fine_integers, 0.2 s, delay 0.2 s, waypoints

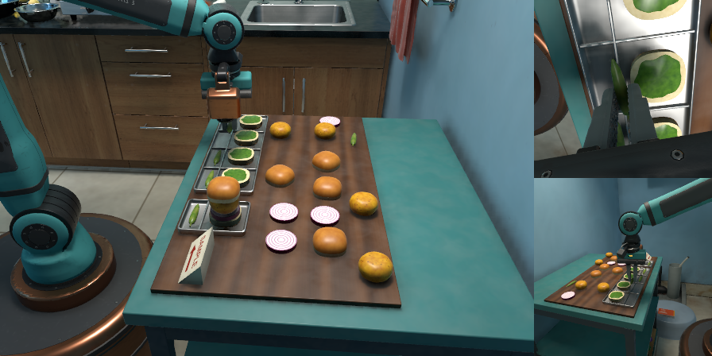R 517 123 61, 1 0 -100, 99 12 1, 12. Base. Camera 712 -794 518, -10 83 -55, 99 11 -1
51740,12288,6093,20829,23425,41,1194,0,0,0

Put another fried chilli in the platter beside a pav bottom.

50169,12307,3441,22069,22347,-80,1014,83,-56,6
